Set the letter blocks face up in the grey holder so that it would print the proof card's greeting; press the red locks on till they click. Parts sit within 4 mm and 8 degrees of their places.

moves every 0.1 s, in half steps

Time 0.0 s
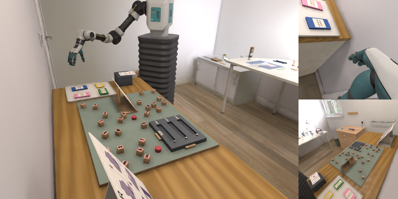C525 R364600626500600500461500408096t515488623i521606624m504606625r487607622l472604602e424564709

R503496500
Rm500498500
Ri498500500m500481499r500489501l500498501
Ri496500500m500456485r500458494l502476507
Ri495500500m502445462r502437467l506446496
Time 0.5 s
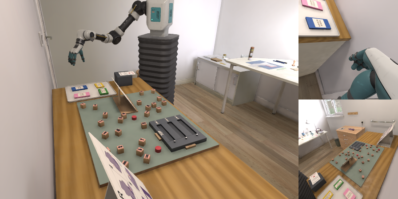C525 R364600626500600500461500408092t515488623i519606624m504584623r487591622l472598605e424564709

Rm502458456r503449447l507439468
Ri498500500m502482469r502476456l505461455
Rr501496479l501489465
Rm500499494l500501483
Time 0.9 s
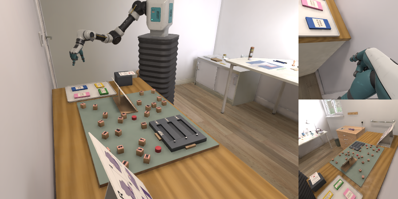C525 R364600626500600500461500408072t515488623i516605624m506544579r490539570l478539564e424564709

Rt500501500i500499500m500500495r500501495
R507492496502500499500t500511501i500489501l501500497
R518486487503502497500t500514501i500488501
R532474476505504493500t500515501i500485501
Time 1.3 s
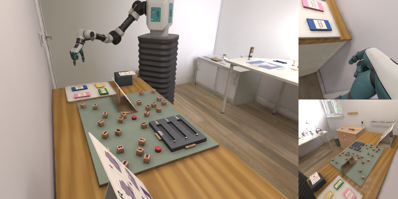C525 R367599624502600501460502408055t515499624i516594625m506544574r490540566l479539560e425564707

R545466464508506488500t500513500i500486500
R558458453511506485500t500513500i500487500
R564452445511508482500t500513500i500488500
R568448442513508481500t500512500i500488500
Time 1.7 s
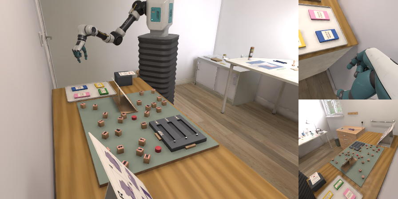C525 R377592616511599507457511410034t515513624i516579625m506544574r490540566l479539560e429563694

R571448442513508481500t500510500i500489500
R571448442513508481500t500508500i499495500
R571450442512510480500t500502500i499497500
R571448442512510480500t500503500
